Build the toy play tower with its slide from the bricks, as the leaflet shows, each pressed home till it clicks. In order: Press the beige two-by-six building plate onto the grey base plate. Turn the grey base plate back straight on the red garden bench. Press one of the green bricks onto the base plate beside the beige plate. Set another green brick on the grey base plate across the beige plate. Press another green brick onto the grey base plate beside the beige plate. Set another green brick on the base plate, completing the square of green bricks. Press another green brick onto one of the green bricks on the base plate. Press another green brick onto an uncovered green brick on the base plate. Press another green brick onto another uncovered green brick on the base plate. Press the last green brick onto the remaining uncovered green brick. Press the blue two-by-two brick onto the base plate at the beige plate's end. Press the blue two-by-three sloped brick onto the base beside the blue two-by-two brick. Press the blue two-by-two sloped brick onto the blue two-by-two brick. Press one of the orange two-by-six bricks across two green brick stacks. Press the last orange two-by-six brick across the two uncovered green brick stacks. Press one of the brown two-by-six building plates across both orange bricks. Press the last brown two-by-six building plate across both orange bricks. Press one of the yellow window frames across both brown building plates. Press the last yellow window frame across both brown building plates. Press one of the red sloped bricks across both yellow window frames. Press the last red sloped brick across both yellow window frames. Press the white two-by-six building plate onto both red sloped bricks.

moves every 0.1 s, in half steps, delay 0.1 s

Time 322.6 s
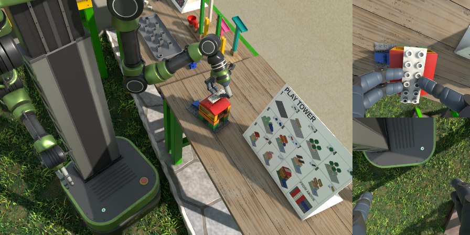C551 R370817429500600500565500424126t500425646i512574647m488574647e335719474 L539753485501600500566500424021t500519629i512481631m488481631e453740499

hold
hold
hold
L498500501
hold
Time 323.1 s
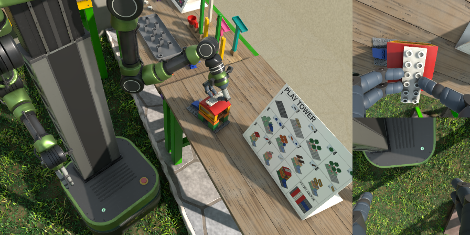C551 R370817429500600500565500424126t500425646i512574647m488574647e335719474 L538754484500600500566500424021t500519629i512481631m488481631e452740499

L498504501500498500500
L496514502499498498500
L496518502
L496518502
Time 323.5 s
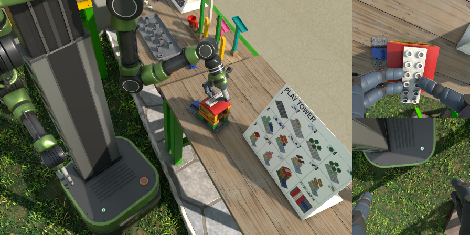C551 R370817429500600500565500424126t500425646i512574647m488574647e335719474 L538755484501600500566499425021t500519629i512481631m488481631e451740499

L498512501499500498500
L500508500
L500506500
L500506500
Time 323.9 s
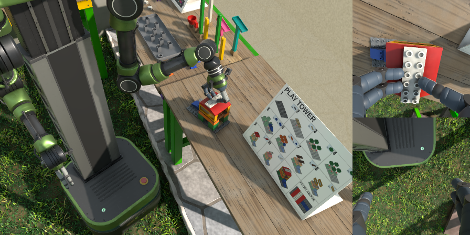C551 R370817429500600500565500424126t500425646i512574647m488574647e335719474 L538758484502600499566498425021t500519629i512481631m488481631e448740499

L498510501
L498514501
L497518499
hold
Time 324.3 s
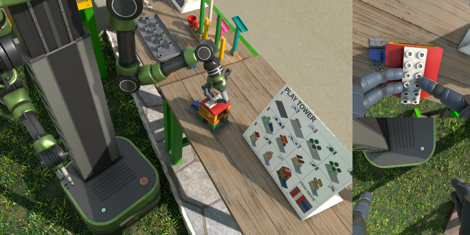C551 R370817429500600500565500424126t500425646i512574647m488574647e335719474 L538758484502600499566498425021t500519629i512481630m488481630e447740499

hold
L499512498
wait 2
L500508500t500492497i500506498m500506498
L498504501t500497499i500502500m500502500
L497498499t500501500i500499500m500499500
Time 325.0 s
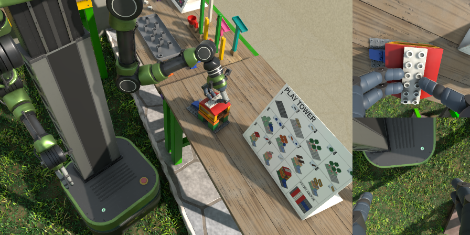C551 R370817429500600500565500424126t500425646i512574647m488574647e335719474 L538758484502600499566498425021t500519628i512481630m488481630e448740499

L497490499500500500500t500502500i500498500m500498500
L497476499
L500464500t500502500i500498500
L500456500t500502501m500499501
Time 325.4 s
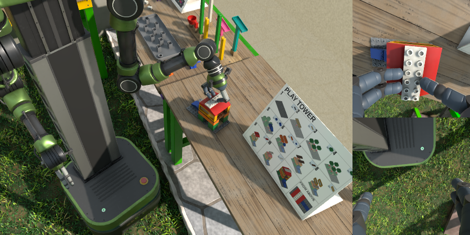C551 R370817429500600500565500424126t500425646i512574647m488574647e335719474 L538755484502600499566498425025t500521628i512479630m488479630e449740499

L500458500i500499501m500499501
L500470500
Lm500499500
hold
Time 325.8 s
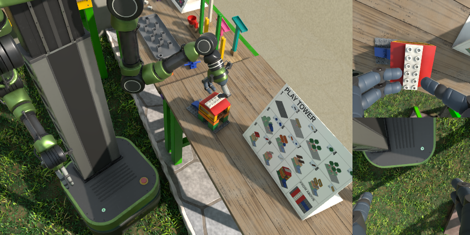C551 R370817429500600500565500424126t500425646i512574647m488574647e335719474 L538749484502600499566498425027t500523629i512478631m488479631e452740499

hold
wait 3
L500502500
hold
L500500500
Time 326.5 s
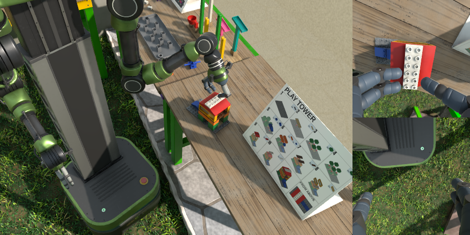C551 R370817429500600500565500424126t500425646i512574647m488574647e335719474 L538749484502600499566498425027t500523629i512478631m488478631e452740499

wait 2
L488496512t500509500i500492500m500492500
L477492526501500502500t500517509i500483509m500483509
L464492538t500520515i500484513m500484513
L462496541502500504500
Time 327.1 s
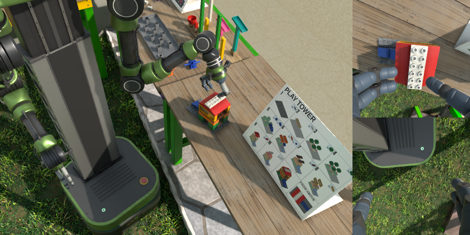C551 R370817429500600500565500424126t500425646i512574647m488574647e335719474 L535748488501600499566498425057t500538638i512464639m488464639e450740499

L470512531i500493506m500493506
L485524516i500496503m500496503
L495524502
hold
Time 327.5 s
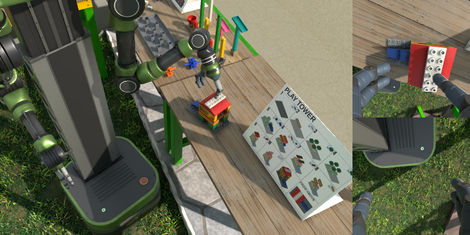C551 R370817429500600500565500424126t500425646i512574647m488574647e335719474 L531751492500600499566500425070t500544644i512457645m488457645e446740498

hold
L500500500
L500504500
L500510500
L500520500
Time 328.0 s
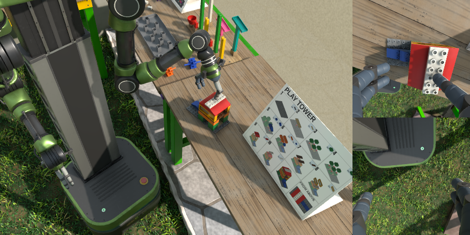C551 R370817429500600500565500424126t500425646i512574647m488574647e335719474 L531752492500600500566500425071t500544644i512457645m488457645e445739498

L498528501
L498534501
L498538501
L498540501t500499501
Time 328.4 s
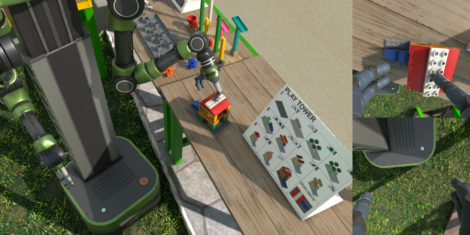C551 R370817429500600500565500424126t500425646i512574647m488574647e335719474 L531754492503600498566496425071t500545643i512457645m488457645e442739497

L498546501
Lt500499502
L497540499
L500520500t500498503
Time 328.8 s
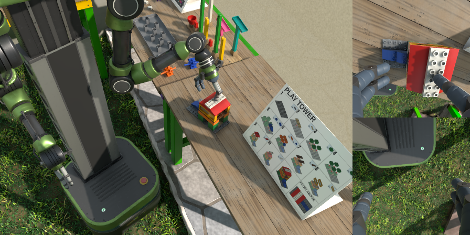C551 R370817429500600500565500424126t500425646i512574647m488574647e335719473 L531755492506600495566492425071t500545642i512457645m488457645e440739497

L502496499
L502474499t500497503
L502458499
L499460498t500499500
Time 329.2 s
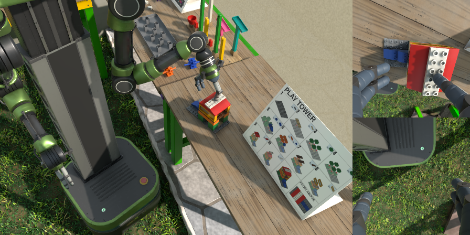C551 R370817429500600500565500424126t500425646i512574647m488574647e335719474 L531753492502600498566497425070t500543645i512457645m488457645e445740498

L497476499t500501499
hold
hold
hold
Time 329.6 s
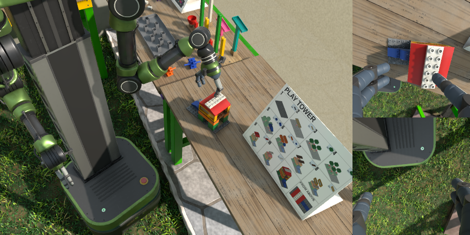C551 R370817429500600500565500424126t500425646i512574647m488574647e335719474 L531748492500600500566500425070t500544645i512457645m488457645e448740498

L500500500
L500502500
L498518501
L498536501
L498544501
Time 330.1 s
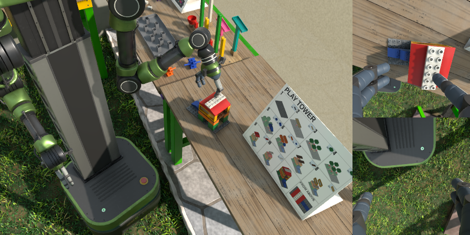C551 R370817429500600500565500424126t500425646i512574647m488574647e335719474 L531751492500600500566500425070t500544645i512457645m488457645e446740498

L498542501
L498534501
L498534501
L498540501
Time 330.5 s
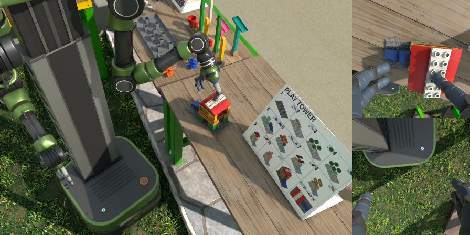C551 R370817429500600500565500424126t500425646i512574647m488574647e335719474 L531755492503600498566497425069t500543643i512457645m488457645e442739497

L498546501t500502501
L498544501
L499538498t500502502
L502514499t500502503
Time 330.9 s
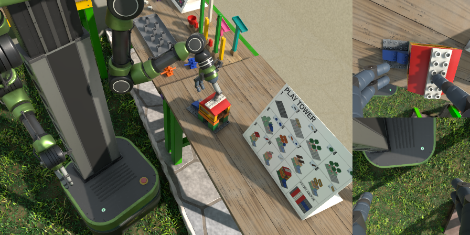C551 R370817429500600500565500424126t500425646i512574647m488574647e335719473 L531756492506600495566493425070t500543642i512457645m488457645e440739497

L504488498
L504466498t500502503
L503450497t500502502
L499456498
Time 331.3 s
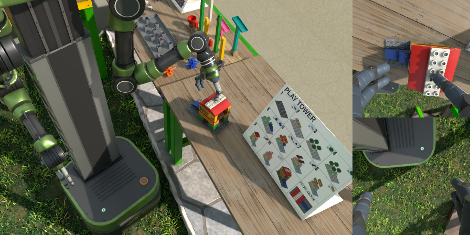C551 R371817429500600500565500424126t500425646i512574647m488574647e335719474 L531751492501600499566498425072t500545645i512457645m488457645e445740498

Lt500499499
L496492502
hold
hold
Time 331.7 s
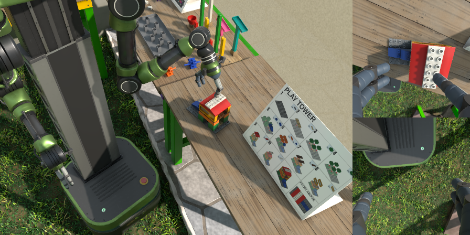C551 R370817429500600500565500424126t500425646i512574647m488574647e335719474 L531748492500600500566500425070t500544644i512457645m488457645e448740498

hold
R500494500e499494498 L500494500e500492500
R500482500e499482498 L500482500e500480500
R500466500e500466500 L500466500e500466500
R500454500e500454500 L500452500e503456501
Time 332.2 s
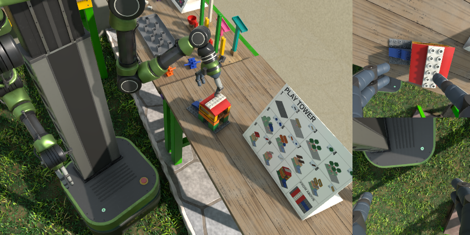C551 R370815429500600500565500424126t500425646i512574647m488574647e334716473 L531746492500600500566500425070t500544644i512457645m488457645e448737498

R500442500e497448503 L499440498e507450501
R498440501e497446503 L499440498e507450501
R498446501e499448503 L500446500e503450501
R500450500e500450500 L500450500e500450500
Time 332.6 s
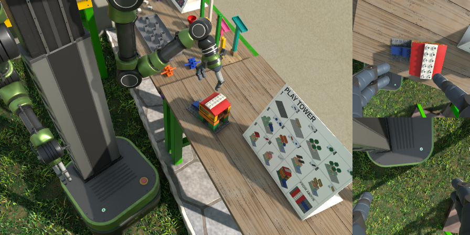C551 R370805429500600500565500424126t500425646i512574647m488574647e334707474 L531736492500600500566500425070t500544644i512457645m488457645e449728498

R500452500e502452499 L500450500e500450500
R500452500e500452500 L500450500e500450500
R500452500e500452500 L500452500e500450500
R500450500e500450500 L500450500e500450500
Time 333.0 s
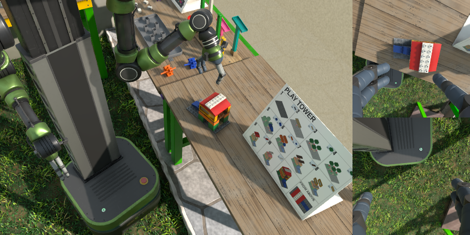C551 R370796429500600500565500424126t500425646i512574647m488574647e334698474 L531727492500600500566500425070t500544644i512457645m488457645e449719498

R500450500e500450500 L498450501e500450500
R499450498e500450500 L498450501e500450500
R499452498e502452499 L499452498e498450501
R500454500e502452499 L499454498e497450499
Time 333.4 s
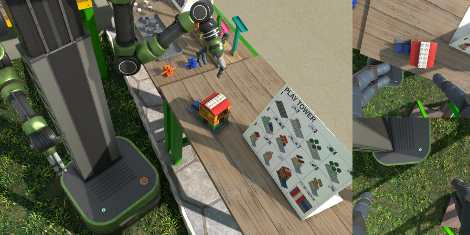C551 R370786429500600500565500424126t500425646i512574647m488574647e334689474 L531718492500600500566500425070t500544644i512457645m488457645e449710498

R500460500e503454497 L499460498e493450499
R500472500e503462497 L500470500e491458500
hold
hold
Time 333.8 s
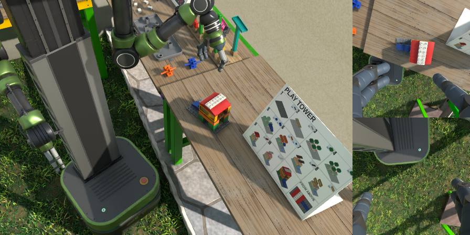C551 R370780429500600500565500424126t500425646i512574647m488574647e335682473 L531711492500600500566500425070t500544644i512457645m488457645e448702498

hold
hold
hold
hold
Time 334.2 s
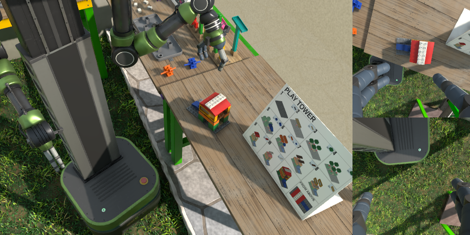C551 R371780429500600500565500424126t500425646i512574647m488574647e335682473 L531711492500600500566500425070t500544644i512457645m488457645e448702498

hold
hold
hold
hold
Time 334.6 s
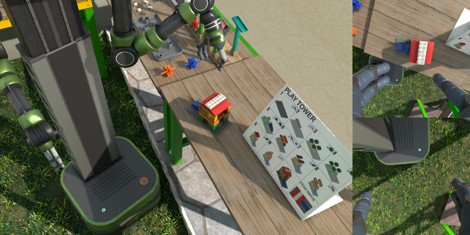C551 R370780429500600500565500424126t500425646i512574647m488574647e335682473 L531711492500600500566500425070t500544644i512457645m488457645e448702498

done
